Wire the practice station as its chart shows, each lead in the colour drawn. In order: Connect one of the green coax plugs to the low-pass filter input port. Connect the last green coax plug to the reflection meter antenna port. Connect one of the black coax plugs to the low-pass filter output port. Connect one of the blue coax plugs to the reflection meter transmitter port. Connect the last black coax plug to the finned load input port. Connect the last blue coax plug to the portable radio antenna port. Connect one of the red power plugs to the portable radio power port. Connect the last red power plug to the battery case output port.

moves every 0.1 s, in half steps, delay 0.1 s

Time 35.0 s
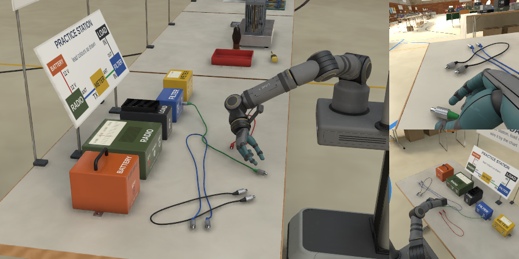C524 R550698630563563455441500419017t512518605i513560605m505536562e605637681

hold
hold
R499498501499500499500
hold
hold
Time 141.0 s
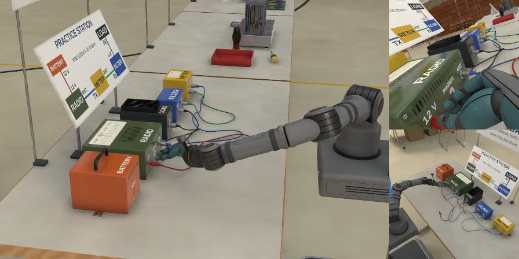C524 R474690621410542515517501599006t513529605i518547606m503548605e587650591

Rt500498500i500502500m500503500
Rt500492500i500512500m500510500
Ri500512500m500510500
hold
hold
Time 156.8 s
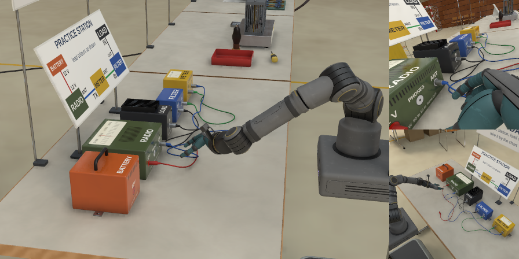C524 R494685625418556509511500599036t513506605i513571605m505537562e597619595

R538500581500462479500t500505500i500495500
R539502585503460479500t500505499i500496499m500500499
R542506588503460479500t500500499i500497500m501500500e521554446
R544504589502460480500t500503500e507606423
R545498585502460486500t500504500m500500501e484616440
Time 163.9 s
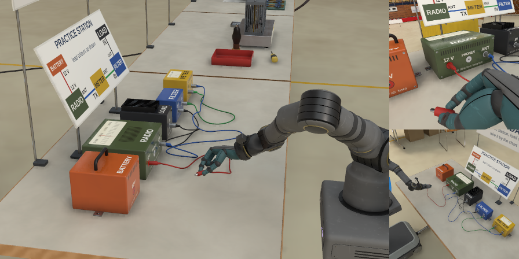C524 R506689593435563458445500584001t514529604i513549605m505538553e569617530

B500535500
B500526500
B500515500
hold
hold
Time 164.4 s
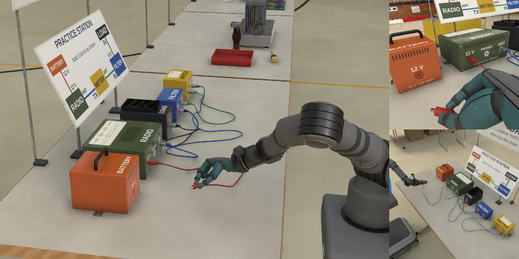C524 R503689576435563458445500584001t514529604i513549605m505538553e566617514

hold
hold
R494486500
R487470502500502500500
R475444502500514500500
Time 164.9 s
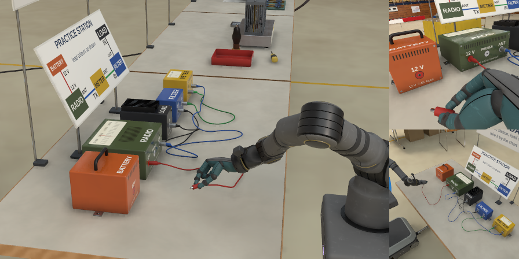C524 R503688577435563457445500584001t514529604i513549605m505538553e567616514

R465426501500526500500
R450416499500538500500
R439422500500542500500
R426458499501544501500t501511496i502490496
R419504501501544501500t501513495i502488495
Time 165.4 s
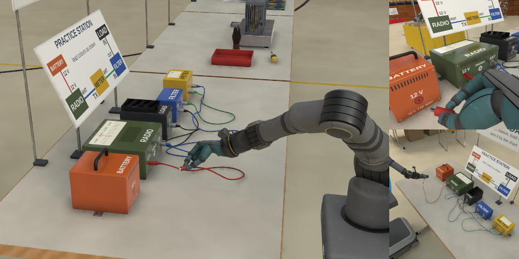C524 R494673577428563471463500593001t514529604i513549605m505538553e578608510

R428554500500544500500t501511496i502490496
R442584499499544501500t501512496i502488496e444594464
R455600500500544500500t501514495i503486495e446598471
R456598501501542501500t501516493i503484493
R448580505501538501500t502518492i503482491
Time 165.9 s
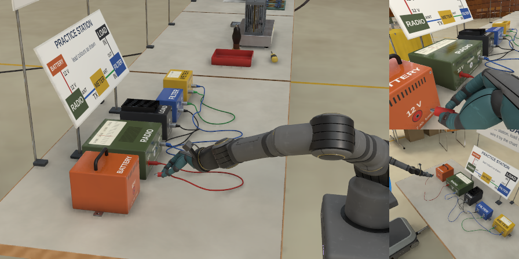C524 R479683577422563497496500600000t514530604i514549605m505538553e570622505

R444560506499532501500t502519492i501481491
R454534507499520501500t503513496i500488495
R471516506t503507498i501494498
R486504504500502500500
R496500502
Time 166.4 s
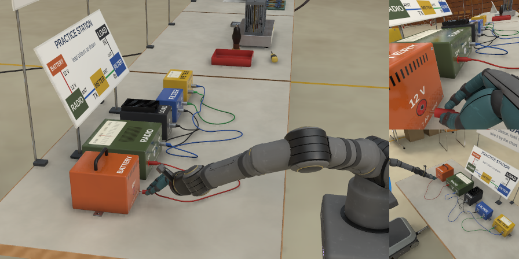C524 R468696579423562514518500598000t513530604i515548605m505538553e560630511

Rt502509497i500492497
hold
hold
hold
R514498502
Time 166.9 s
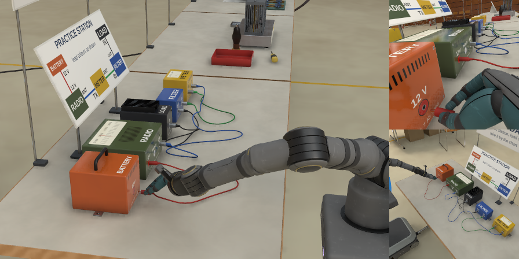C524 R468696579423562514518500598000t514530604i513548605m505538553e560630512

R526494507500498500500
R542484531500492497500
R548480558500486497500
R546506572500482497500
R538536566500480497500
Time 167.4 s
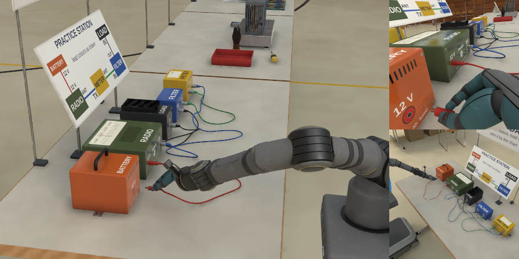C524 R474694583423563511514500599000t515530604i513548605m505538553e562629510

R525552544500484497500
R514546523500490500500
R505532510
R500520503
hold
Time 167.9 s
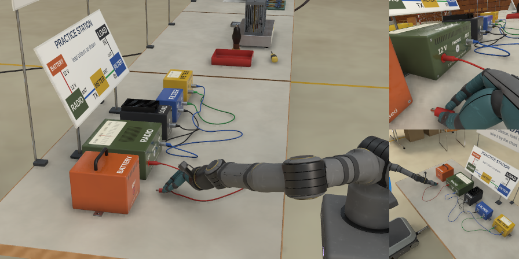C524 R479703592423564502503500600000t515530604i513548605m505538553e559645506

hold
hold
Rt500506498i501494498
Rt500502499i500498499
Rt500499500i500501500
Rt500499500i500501500
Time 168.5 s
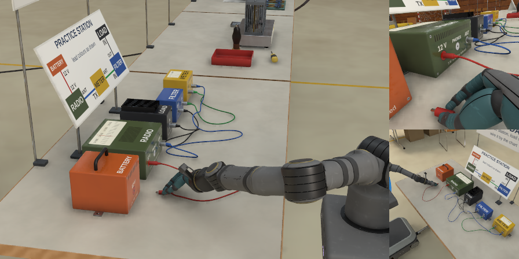C524 R479704592423563502503500600001t514529604i513549605m505538553e559646506

Rt500498500i500502500
Rt500498500i500502500
Rt500494500i500506500m500500501
Rt499491500i499509500m500500503
Rm500499504
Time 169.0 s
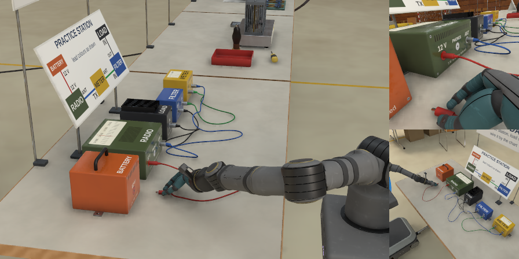C524 R479704592423563502503500600008t514525604i513553605m505538553e559646506

Rm500499506
Ri500502501m500499506
Rt499498501m500500505
Rm500500502
Rm500500502
hold
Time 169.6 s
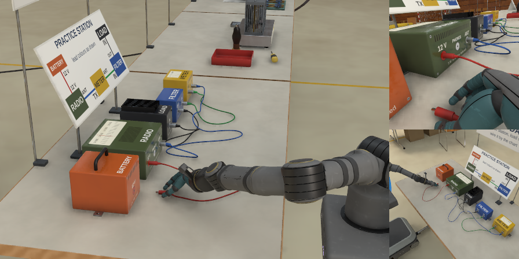C524 R479704592423563502503500600018t513518605i513560606m505536562e559646506

hold
R499502501500504497500t500502500i500498500
R497504500500510497500
R497506500498514496500
R497504500498514496500
Rt499501500
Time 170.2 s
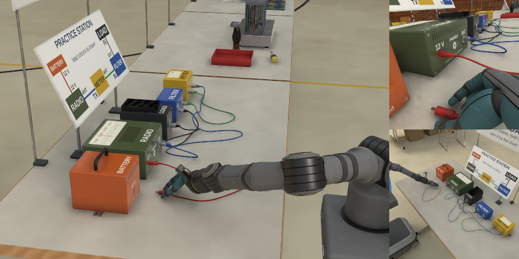C524 R479704592424565507509500600016t513519605i513559606m505536562e558643508

hold
Rt499501499
hold
Ri500500499
Rt499503500i500496500
R499504501t500504501i500494500
Ri500496500
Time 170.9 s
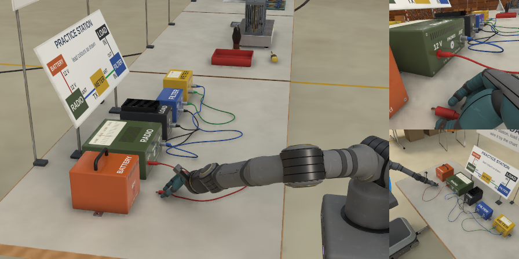C524 R479704592425566509512500599013t513521604i513557606m505536562e558639510

Rt499504500i500494500
Rt499506500i500494500
Rt499506500i500494500
Rt499506500i500493500
Rt499506499i501493499
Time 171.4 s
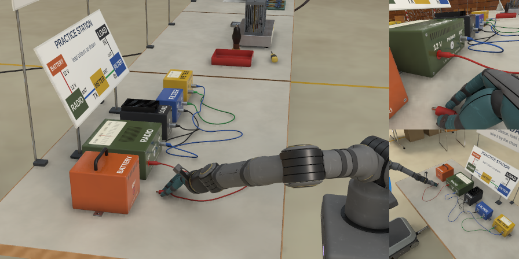C524 R479704593425565509512500599004t514527605i513550606m505536562e558639510

R500506500t499505498i501494498
Rt500514495i502486494m500500498
R500502500t501521491i503479490m500500497
R500492500t501523490i504477489
R499474499t501523490m500500497
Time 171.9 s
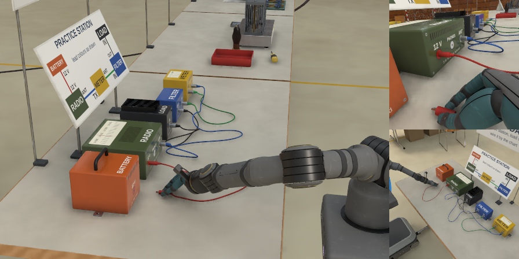C524 R479704592425566509512500599000t514529604i514548606m505536560e558639510

R496448486500502500500t501519492i503480491m500500497
R492430469500506500500t501512496i502487495
R485446439500506500500t501510497i502489496m500500497
R475474422500506500500
R458504436500504500500m500500497
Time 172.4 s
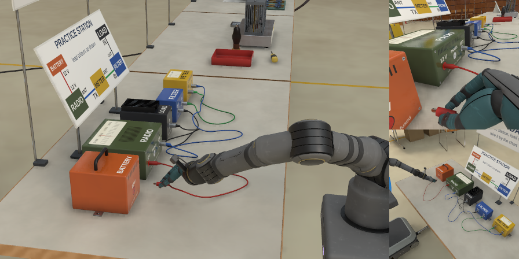C524 R477694585425566511514500599001t513529605i513548606m506536556e562626512

R446514468500504500500t502512496
R451514495
R469510502m500501498
R487504502
hold
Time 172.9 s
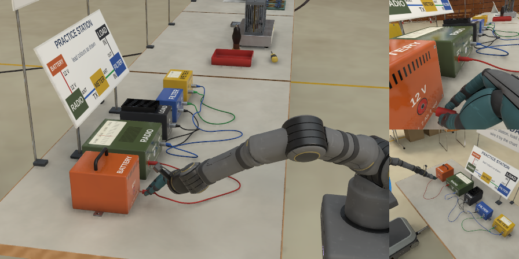C524 R468696579426566513517500599001t513529605i514548606m506537553e559626516

hold
hold
R495498503500502500500
R489498504500504500500
R486498504500506500500
R486498504
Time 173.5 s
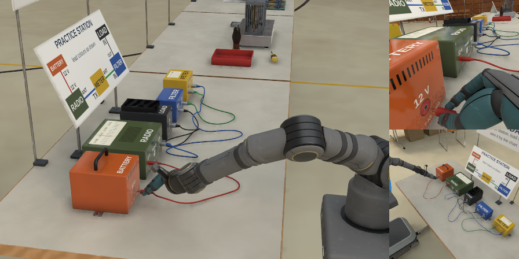C524 R466696580426566514518500598002t513529605i514548606m506538553e558626518

R487498502
R492498503500502500500
R493498502
R493500502
R493500502
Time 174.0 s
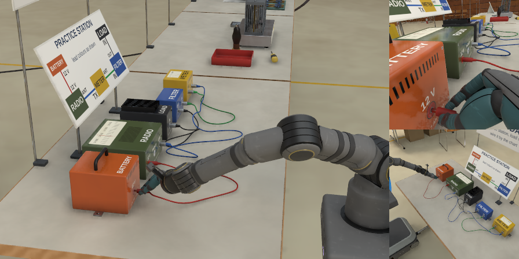C524 R464696580426566515520500598002t513529605i514548606m506538553e557627520

R492500501
R492498501t503514496i502487495
R490500502t504516495i503485494
R489500501t504518494i503483493
R489500501t504520492i503480491
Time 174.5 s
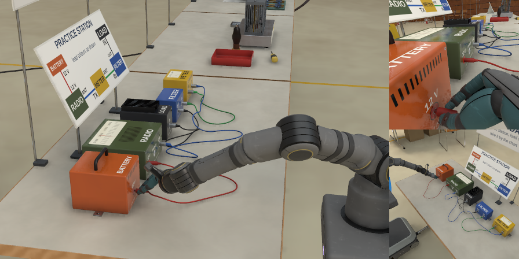C524 R463695580426566516520500598001t513530604i515548606m506538553e556628521

R487500499t505521491i503478489
R487502499t506522491i504477489
R487502499
hold
hold
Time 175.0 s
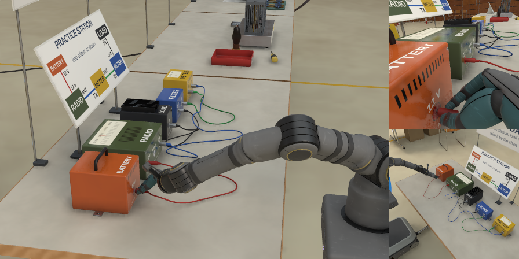C524 R462695580426566516521499598000t511530604i513548606m506537553e556628522

R487502499
R486502498
hold
hold
hold
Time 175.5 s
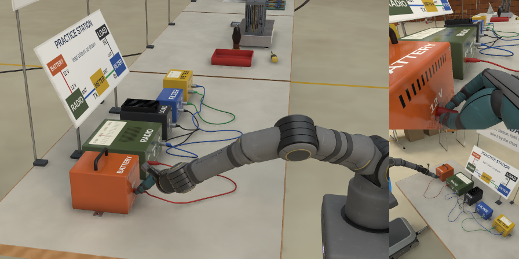C524 R461695580426566516521499598000t512530604i513548606m506537553e556628522

R497500500t507522491
R503500500
R504500501
R507500501e505500488
Rt505519492i504481491e504502490
Rt504512495i502487495
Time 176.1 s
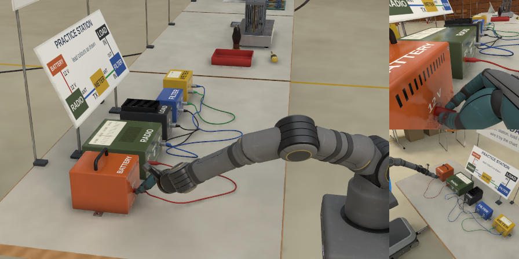C524 R462696580426566515520500598000t515530605i513548606m506537553e556628521

Rt503515494i503485494
Rt502517493i503483493
Rt502520492i503481492
R503498503t502516495i502485494
R503496503t501505498i501495498
R503492503t500499500i499501500
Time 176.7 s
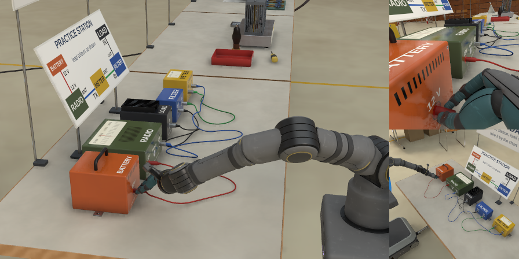C524 R462696580426566515520500598001t516529604i515548606m506537553e556628520

R507482501t500498500i499501500
R520472499t500498500i499502500
R541456493t500498500i499503500
R563442489t499492500i499509500m500500502
R580432488t498488500i499513500m500499506
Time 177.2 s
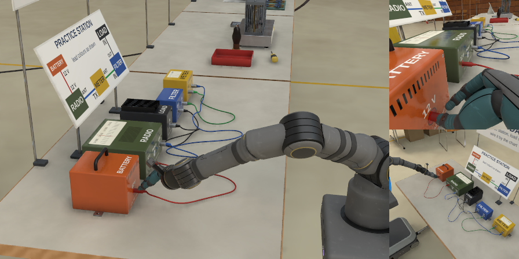C524 R466691580426566515520500598005t515527605i514550606m506537553e559624519

R590432486t498487500i499514500m500499505
R590436486m500500505
R587440486m500500505
R570454490t499498500
R548468494
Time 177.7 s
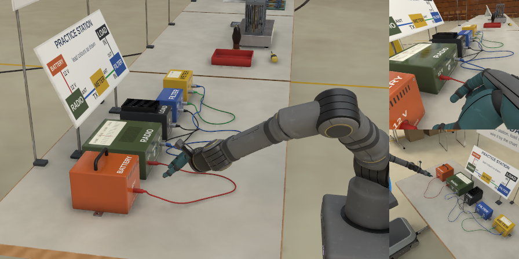C524 R485677576426566515520500598026t513513605i513566606m506537560e576608513

R525484498
hold
hold
hold
hold
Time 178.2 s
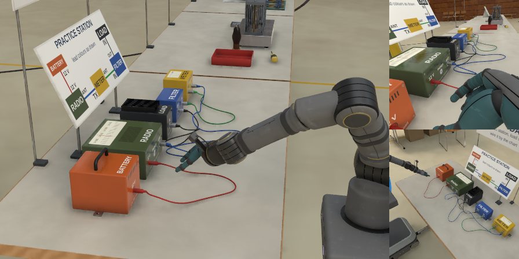C524 R491673575426566515520500598027t513512605i513566606m506536562e583604513

hold
hold
hold
hold
hold
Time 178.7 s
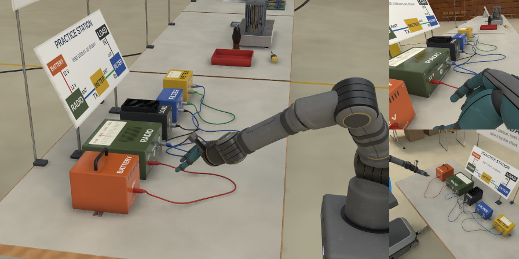C524 R491673575426566515520500598027t513512605i513566606m506536562e583604513

hold
hold
hold
hold
hold
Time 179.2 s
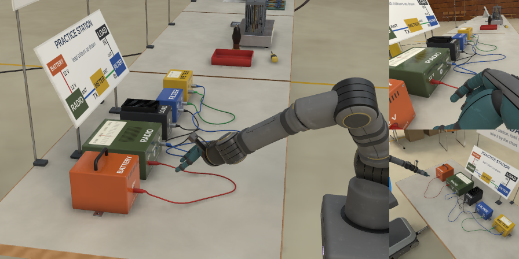C524 R491673575426566515520500598027t513512605i513566606m506536562e582604513

done
